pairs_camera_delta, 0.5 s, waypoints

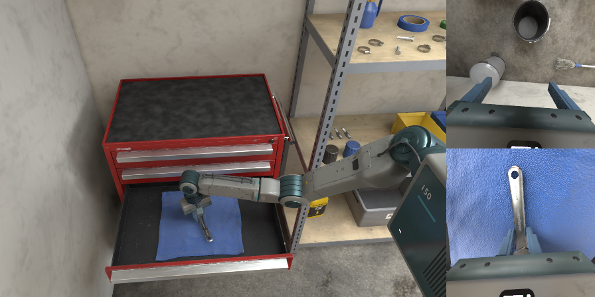R -92 273 1317, 12 74 67, -91 35 -22, 22. L -115 609 680, 0 74 68, 8 67 -74, 110. Camera 1779, 0 -74 -68

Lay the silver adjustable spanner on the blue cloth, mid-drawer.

R: position x=+0 y=+4 z=+4 rotation rx=-0.4 ry=-0.7 rz=+0.5 grip=+15 | L: position x=+0 y=+0 z=+0
